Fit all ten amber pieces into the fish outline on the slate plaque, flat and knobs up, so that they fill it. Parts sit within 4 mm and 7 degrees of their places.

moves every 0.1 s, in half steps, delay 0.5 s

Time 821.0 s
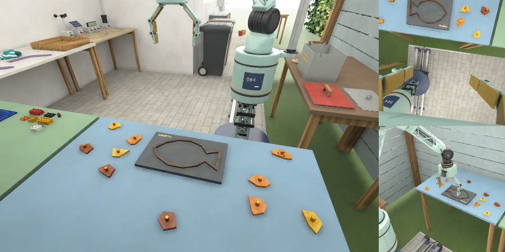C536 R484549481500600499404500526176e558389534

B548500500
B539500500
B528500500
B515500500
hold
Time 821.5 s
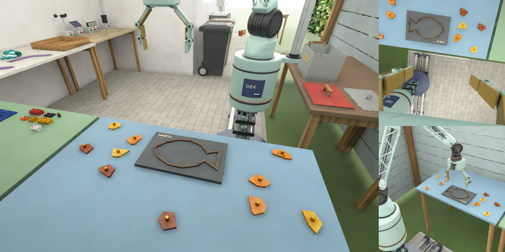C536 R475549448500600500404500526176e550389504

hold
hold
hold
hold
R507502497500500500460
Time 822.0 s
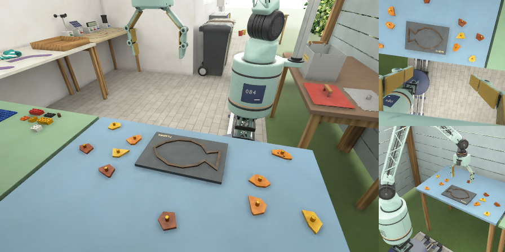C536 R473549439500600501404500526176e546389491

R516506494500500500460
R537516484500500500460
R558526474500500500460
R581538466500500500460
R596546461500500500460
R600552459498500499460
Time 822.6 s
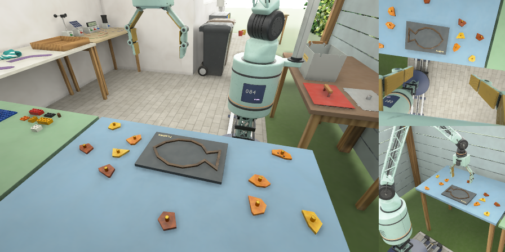C536 R474550438500600500404500526163e547389491

R601556458498500499460
R603558459498500496460
R603556459498500496460
R600556459498500496460
R603558459498498496460
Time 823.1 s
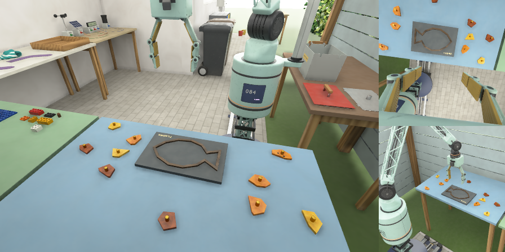C536 R494559430499600501404499527123e554388484

R603558459498498496470
R603556459
R601556458
R601558458
R603558459
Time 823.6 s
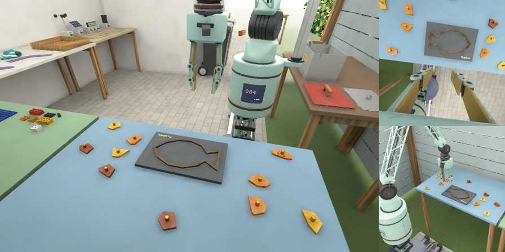C536 R522575419498600501404498527051e561392469

R602558460496500495500
R601556458
R601558458
R603558459
R601558458
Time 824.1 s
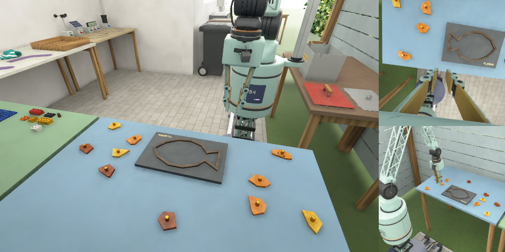C536 R553592406498600502403498526028e571400449

R595556460
R584552465
R562542477
R537532484
R516518491
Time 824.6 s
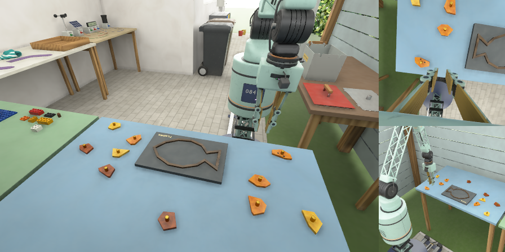C536 R577606396498600501404498526028e587411429

R505508496
hold
hold
hold
R500506500
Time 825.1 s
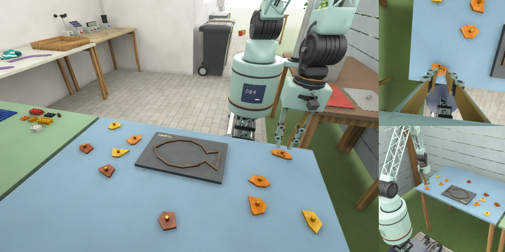C536 R594618390499600501404499526028e597419419

R501514498
R501520498
R500522500
R500522500
R500522500
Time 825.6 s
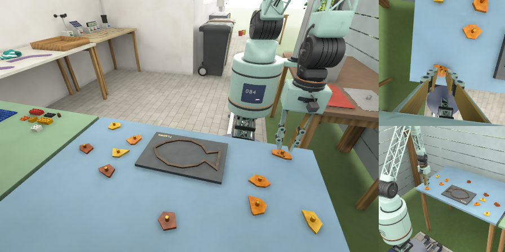C536 R595619389500600500403500526028e596420418

R500516500
R500508500500500500479
hold
hold
hold
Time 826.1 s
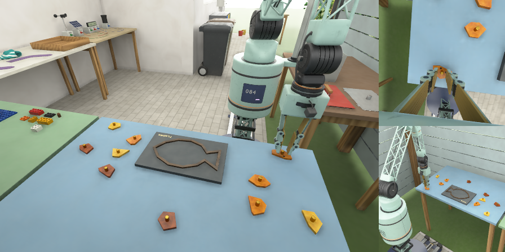C536 R595624389500600500403500526028e596425413

hold
hold
R500498500500500500496
R497492501500500500504
R491484499500502500500
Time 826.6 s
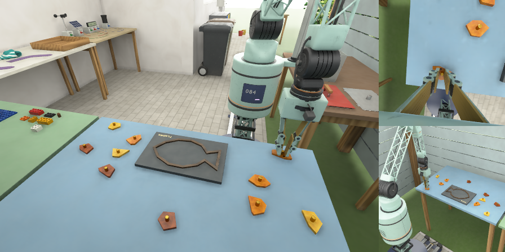C536 R595626389500600500403500526011e596426413

R471464500500504500500
R447448500500508500500
R417446504500512500500
R395460501502514501500
R384480501502516501500
R380494503502516501500
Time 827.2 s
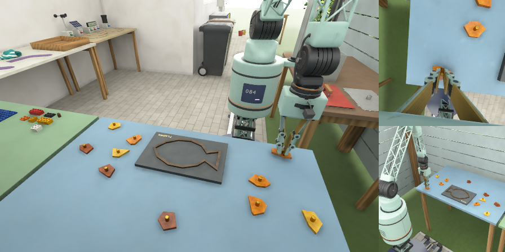C536 R590620389500600500404500528011e594422416

R378502502501516503500
R380502503501518506500
R380502503501518506500
R380500503501516506500
R380500503501516506500
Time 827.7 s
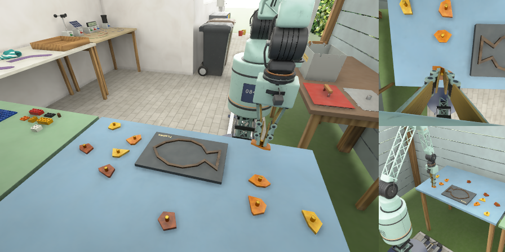C536 R564613389502600500408502540011e573416426

R380502503501516506500
R380504503499516504500
R378504502499516504500
R378502502501516506500
R380504503501516506500
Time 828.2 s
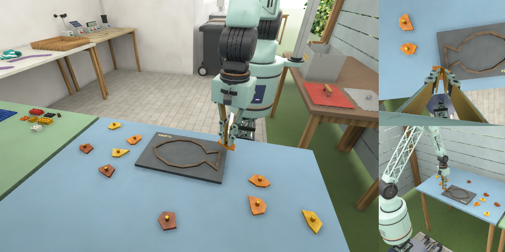C536 R532613390502600500416502554011e551419431

R382512502501516506500
R385516502499516504500
R402520501499514504500
R424518502499510504500
R457512500498506506500
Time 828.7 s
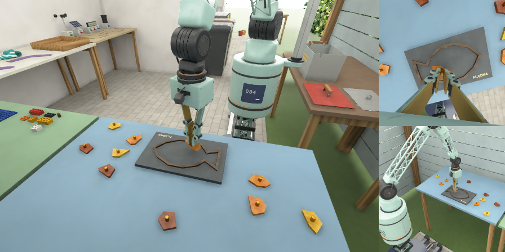C536 R499613391502600500425501566011e531425436

R481506499
hold
hold
hold
hold
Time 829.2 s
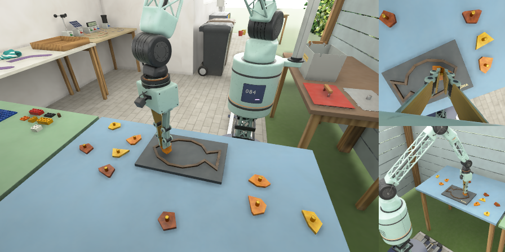C536 R475617391501600500433501574011e518433439

R500506500501502498500
R500510500
R500514500
R500516500
R500516500499500502500
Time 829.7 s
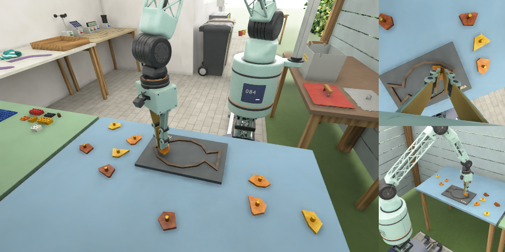C536 R475617391500600500433500574011e518433439

R500512500
R497508501
R494506498
R494504498
R496502499500500500517
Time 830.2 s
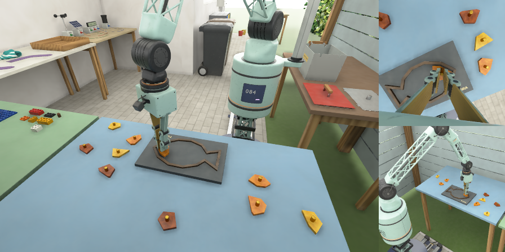C536 R475621391500600500433500575011e517436437

hold
R500500500
hold
hold
R500496500
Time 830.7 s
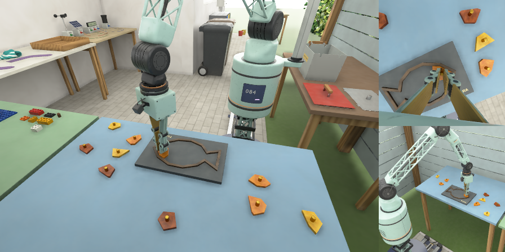C536 R474622391500600500433500575011e516437437

R499488502500502500500
R491474506500508500500
R478466514500516500500
R458466530500532500500
R441476544501546498500
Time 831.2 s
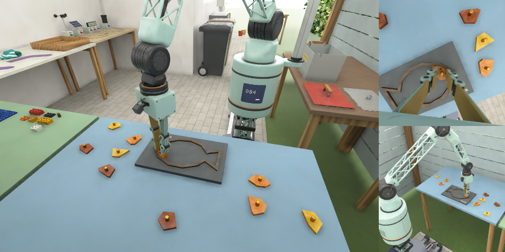C536 R474622391500600500434500575028e516437437

R428488553501556498500
R421500555500560500500
R419510556502560501500
R423516556502558501500
R435518545501550503500
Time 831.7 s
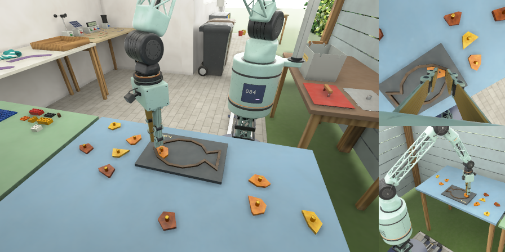C536 R464614399500600500458500591028e513433444

R452516535501538503500
R472512520502522504500
R487506508502508504500
R496502502501502503500
hold
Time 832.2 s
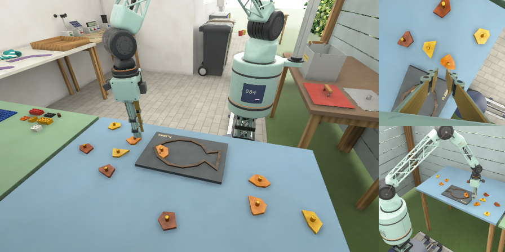C536 R445617412501600500506500600028e500437454

hold
hold
R501506498
R501512498
R501520498
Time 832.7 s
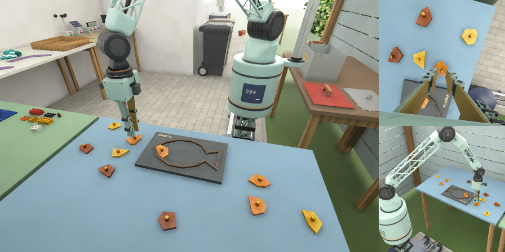C536 R441619415500600500517500599028e497439456

R501524498
R501524498
R500520500
R500514500
R500508500500500500480
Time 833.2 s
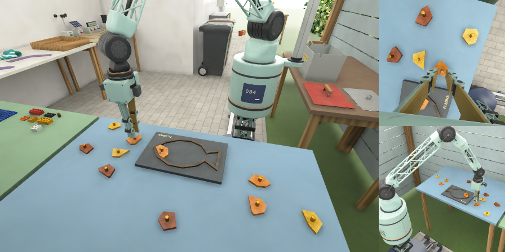C536 R441621414500600500516500599028e496440455

hold
hold
hold
hold
hold
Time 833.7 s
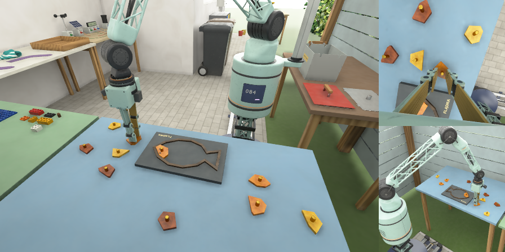C536 R441626414500600500516500599028e495444453

hold
R501494498500498500496
R505484496500494500504
R516462491500482500500
R527446482500466500500
R540446469500448500500
R552462463503432499500
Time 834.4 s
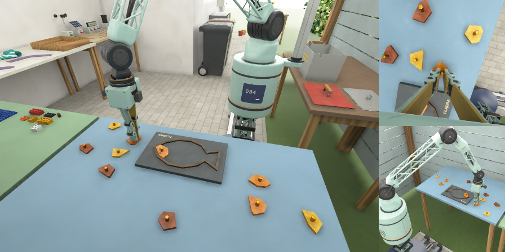C536 R441625414500600500516500599011e495443453

R556480461503426499500
R559492460501424498500
R558500457499424497500
R560500458499422497500
R557500459499422497500
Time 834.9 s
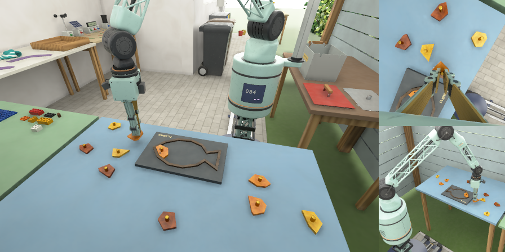C536 R449615409499600499484500599011e505434452

R557500459499424497500
R560502458499424497500
R560504458498424499500
R557508459498424499500
R555512462499428497500
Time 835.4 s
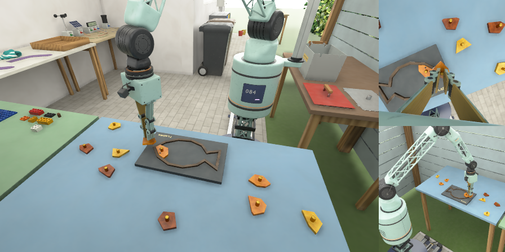C536 R466613397499600501417499555011e515432444

R546516468499438497500
R534516475498454499500
R520510485498474499500
R509504494498488499500
hold
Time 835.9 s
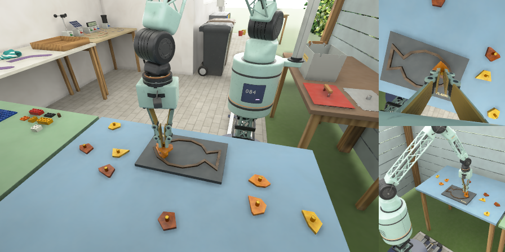C536 R481614386499600500400499493011e524432435

hold
hold
hold
R500504500
R499508502
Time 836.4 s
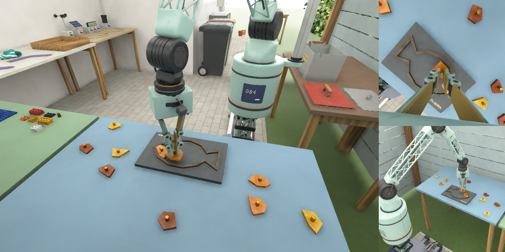C536 R487617382500600500407500462011e526433432

R497514501
R499516502
R500516500
R500512500
R497508498
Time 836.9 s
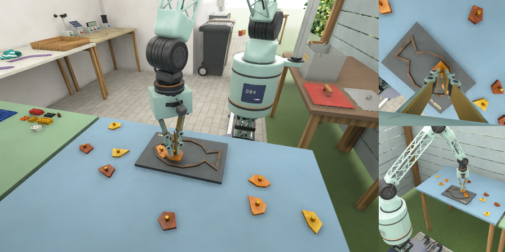C536 R487618382500600500407500463011e526434432

R495506497
R495504497
R497502498500500500517
hold
hold
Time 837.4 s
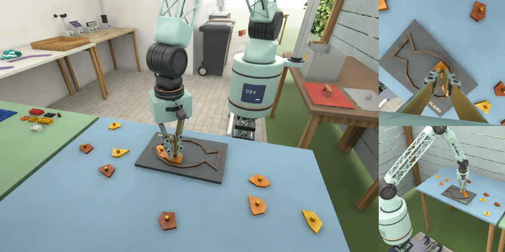C536 R487622382500600500407500463011e524436430

hold
hold
R500496500
R500488500
R496476499500502500500
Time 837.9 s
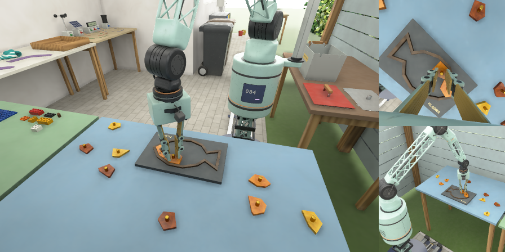C536 R486622381500600500407500463028e524437430

R485466497500506500500
R460466492500518500500
R431474484501532498500
R401488479501546498500
R381498475500554500500
R374502475499556502500
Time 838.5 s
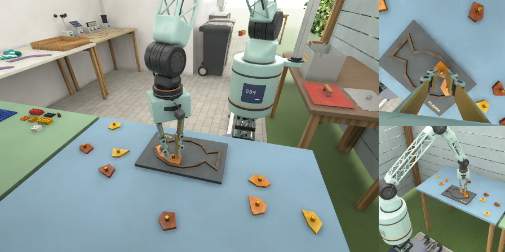C536 R485617381500600500406500465028e525434432

R373506474499558502500
R374512472499558504500
R377518475499556504500
R396520478498546506500
R421520485497536505500
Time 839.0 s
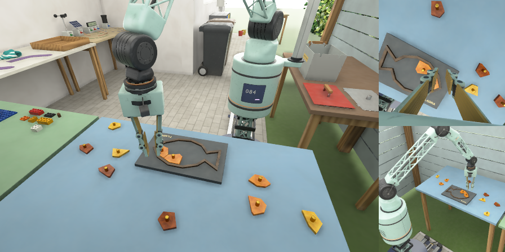C536 R458614375502600501400502507028e512443434

R455514489497522505500
R479508495
R496504499498502506500
hold
hold
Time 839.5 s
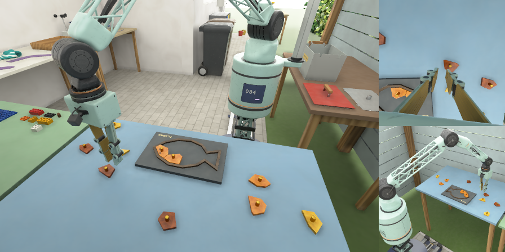C536 R430617370503600502413501549028e496463433

hold
R500506500
R500512500
R499520497
R501524498
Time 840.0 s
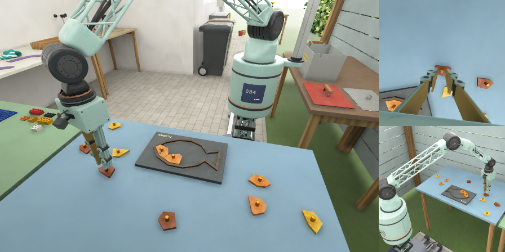C536 R426619369500600500417500555028e496464433

R500524500
R500520500
R498512499
R500508500500500500480
hold
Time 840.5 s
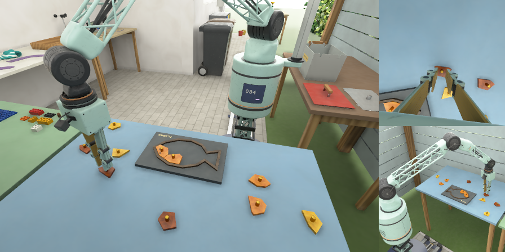C536 R426622369500600500417500555028e495467432

hold
hold
hold
hold
R500498500500500500496
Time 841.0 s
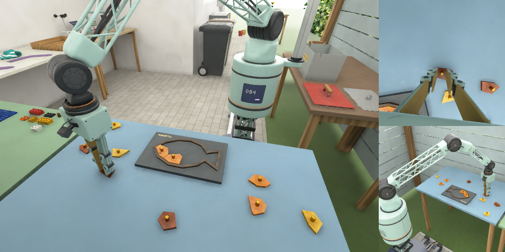C536 R426626369500600500416500555015e494469432

R503492499
R509484501500498500500
R529464503500492500500
R553446507500484500500
R583444510500476500500
R606458511501470498500
R619478513504466498500
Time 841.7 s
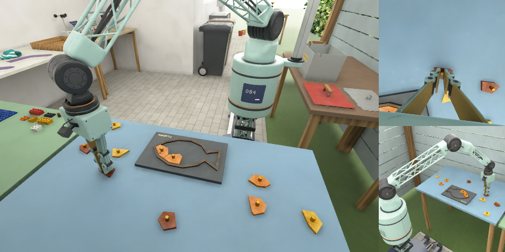C536 R427624369500600500416500555011e495467432

R622492515505466496500
R621502514503466495500
R621502514503464495500
R621500514503464495500
R621504514503466495500
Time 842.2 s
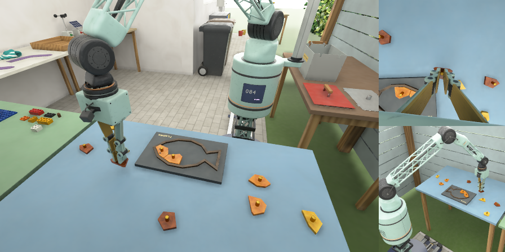C536 R450613371498600498406498533011e510445434

R615510513502468497500
R603516512502470497500
R578516510503478495500
R549516507502486494500
R522512503
